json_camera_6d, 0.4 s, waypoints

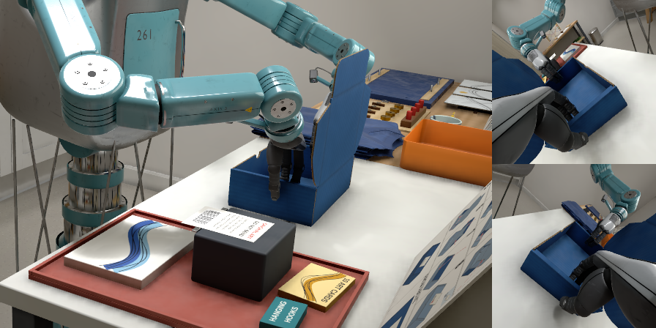R 63 45 1209, -9 94 32, 44 -25 86, 30, tips 16 24 124, 21 69 125, 4 69 125. L 159 -16 1414, -9 94 32, 38 -27 89, 30, tips 15 -24 124, 21 -69 125, 4 -69 125. Base. Camera 1281, 9 -94 -32
{"right": {"position": [0.063, 0.045, 1.209], "rotation": [-0.892, -0.222, 0.394, 0.443, -0.251, 0.861], "gripper": 0.030, "thumb": [0.016, 0.024, 0.124], "index": [0.021, 0.069, 0.125], "middle": [0.004, 0.069, 0.125]}, "left": {"position": [0.159, -0.016, 1.414], "rotation": [-0.921, -0.199, 0.334, 0.379, -0.266, 0.886], "gripper": 0.030, "thumb": [0.015, -0.024, 0.124], "index": [0.021, -0.069, 0.125], "middle": [0.004, -0.069, 0.125]}, "base": [0.000, 0.000, 0.000]}

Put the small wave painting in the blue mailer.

{"right": {"position": [0.058, -0.005, 1.189], "rotation": [-0.833, -0.247, 0.495, 0.546, -0.224, 0.807], "gripper": 0.030, "thumb": [0.016, 0.023, 0.124], "index": [0.021, 0.069, 0.125], "middle": [0.004, 0.070, 0.125]}, "left": {"position": [0.165, -0.068, 1.402], "rotation": [-0.925, -0.195, 0.326, 0.370, -0.267, 0.890], "gripper": 0.031, "thumb": [0.015, -0.024, 0.124], "index": [0.021, -0.069, 0.125], "middle": [0.004, -0.070, 0.125]}, "base": [0.000, 0.000, 0.000]}
